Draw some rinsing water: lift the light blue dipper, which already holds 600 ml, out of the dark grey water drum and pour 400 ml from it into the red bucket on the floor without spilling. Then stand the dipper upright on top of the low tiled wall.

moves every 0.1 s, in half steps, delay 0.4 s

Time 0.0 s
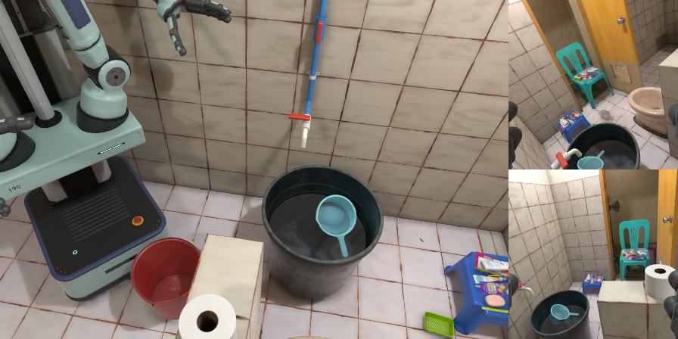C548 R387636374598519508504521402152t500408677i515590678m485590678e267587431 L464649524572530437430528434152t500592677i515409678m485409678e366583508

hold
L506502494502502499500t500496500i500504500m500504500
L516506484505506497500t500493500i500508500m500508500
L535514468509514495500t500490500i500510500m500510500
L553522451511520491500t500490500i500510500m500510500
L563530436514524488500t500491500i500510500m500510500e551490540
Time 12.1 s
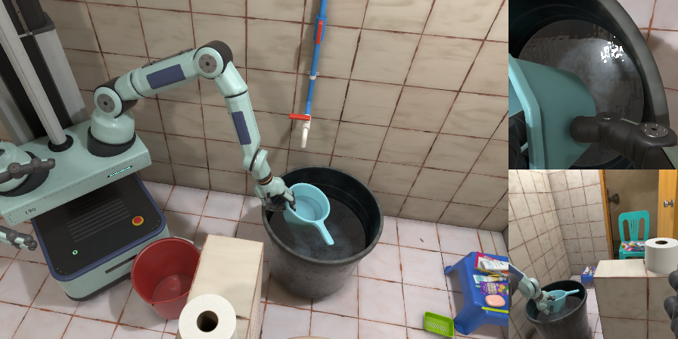C548 R387665374598519508504521402152t500408677i515590678m485590678e267617431 L529803470537592493407537495000t500489658i515467680m485472679e470663510

L403464456498474497500e466470464
L397478462498470497500e466478453
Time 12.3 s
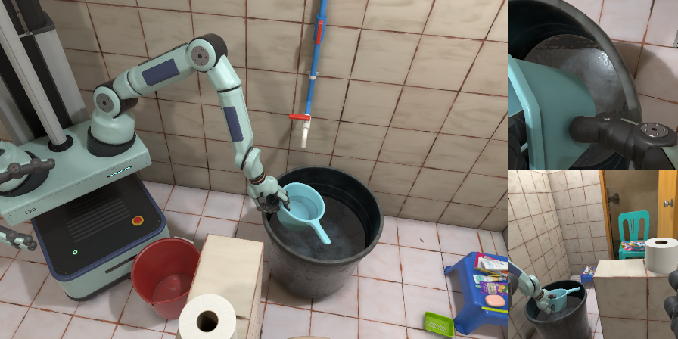C548 R387665374598519508504521402152t500408677i515590678m485590678e267617431 L522795464537592491407536490000t500489658i515467680m485472679e466656508

L393490467501466497500
L393500469501466497500
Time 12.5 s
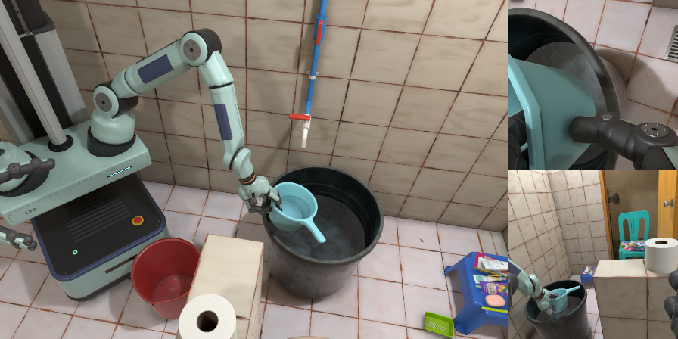C548 R387665374598519508504521402152t500408677i515590678m485590678e267617431 L513789458538592492409536482000t500489658i515466680m485472679e462651506

L393508467501466497500
L396512460501468497500
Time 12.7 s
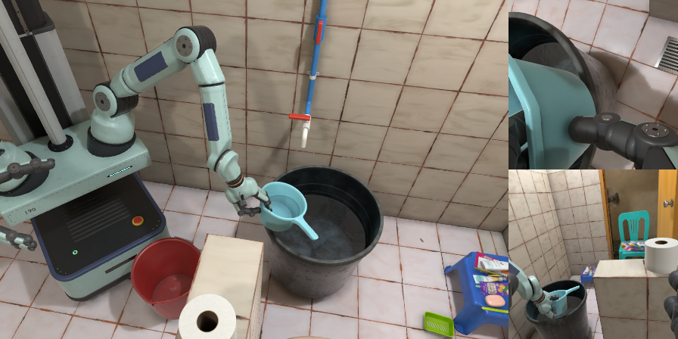C548 R387665374598519508504521402152t500408677i515590678m485590678e267617431 L503786453539592495411536473000t500488658i515466680m485472679e458647503

L400516454501470497500e469520414
L402518450500472496500e465526412
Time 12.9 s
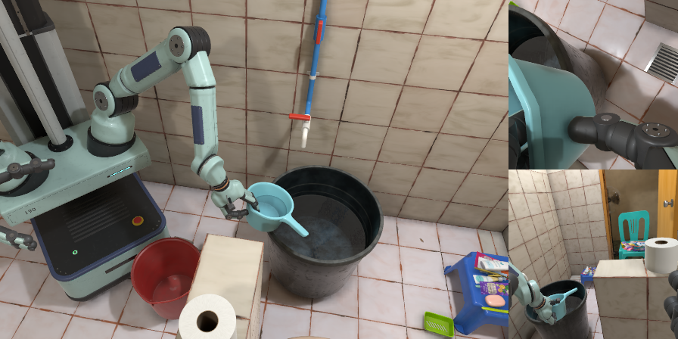C548 R387665374598519508504521402152t500408677i515590678m485590678e267617431 L492785450539592499415536462000t500488658i515466680m485472679e455646497

L405520446500474496500
L408520440500478496500
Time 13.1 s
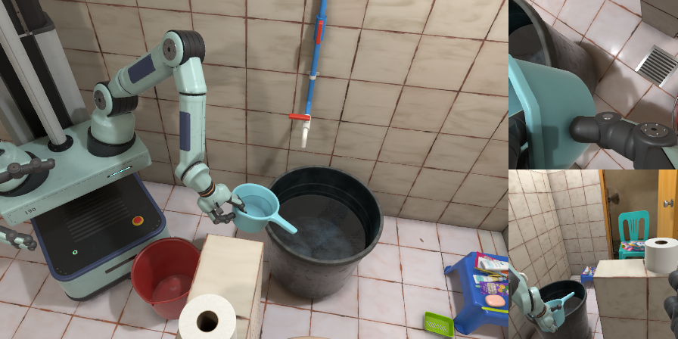C548 R387665374598519508504521402152t500408677i515590678m485590678e267617431 L480786447539592503420536451000t500489658i515467680m485472679e452646490

L413524437501480497500
L414526434500482496500
